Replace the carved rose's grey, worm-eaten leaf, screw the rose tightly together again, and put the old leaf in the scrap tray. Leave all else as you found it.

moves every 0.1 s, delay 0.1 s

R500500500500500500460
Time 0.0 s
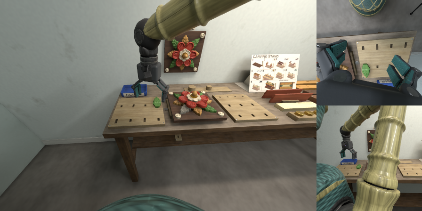C537 R491564347500600500404500527112e581468277

R506500503500503500460
R514501509500507500460
R525502517500514500461
R536504524500522500500e507499496
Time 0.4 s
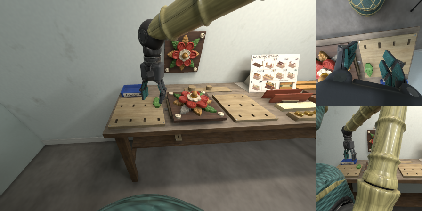C537 R495565349500600500406500535064e582468277

R541504527500528500500e506499495
R544505528500532500500e502498494
R543504528500534499500e497497495
R542503528501535499500e494496497
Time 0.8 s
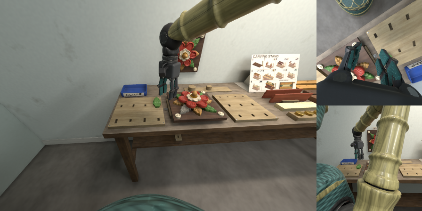C537 R510566360499600499425500566050e584468275

R541504527501535499500e492497498
R542504527500536499500e490498501
R542505528500535499500e490500504
R543504529501534499500e491501506
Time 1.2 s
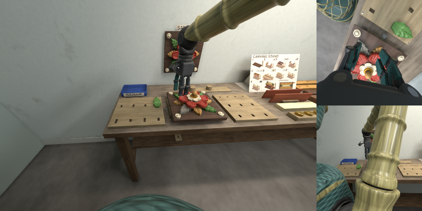C537 R529568372499600499470501595050e582467275

R542504527501531499500e493503508
R539504525500527499500e495505510
R532504521500520499500
R523503516501513499500
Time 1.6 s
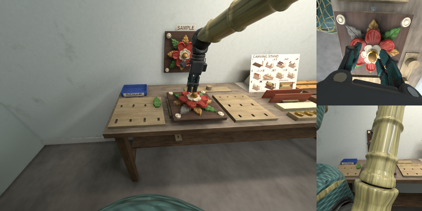C537 R548569386499600499520501598050e579468279

R513501509501507499500
R505500503
hold
hold
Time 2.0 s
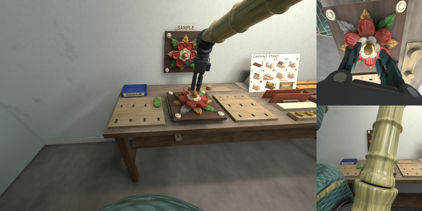C537 R554570389500600500529500596050e579470281

hold
R499502500
R500512498
R501521496
R501523497e506504506
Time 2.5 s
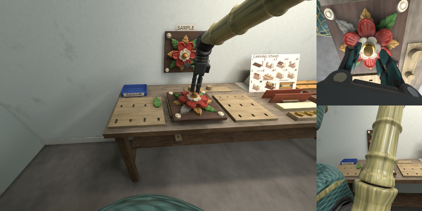C537 R553572389500600500529500596050e578470281

R501518499e506505506
R501511500e502503503
Re500501501
hold
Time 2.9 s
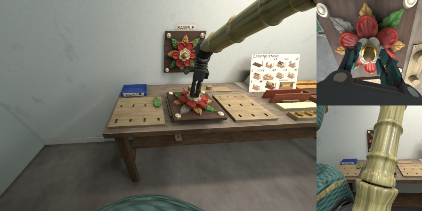C537 R554580388500600500529500596050e580472283

hold
R500500500500500501468
hold
hold
